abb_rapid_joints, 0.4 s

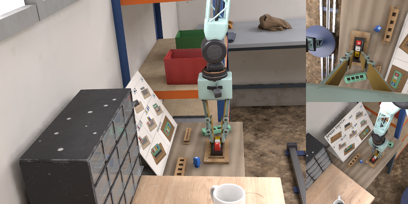R joints -8 39 133 1 8 -84, 577 75 67, 0 0 -100, 100 1 0, 28. Torso joints 160. Camera 501 1430 804, 20 -90 -39, -98 -18 -10
MoveAbsJ [-7.8,38.9,133.3,0.9,7.8,-83.5], vmax, fine, tool0;
g_MoveTo 27.9;
Set_torso [159.5];

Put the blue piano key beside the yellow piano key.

MoveAbsJ [-7.8,37.4,133.2,0.8,9.4,-82.9], vmax, fine, tool0;
g_MoveTo 30.9;
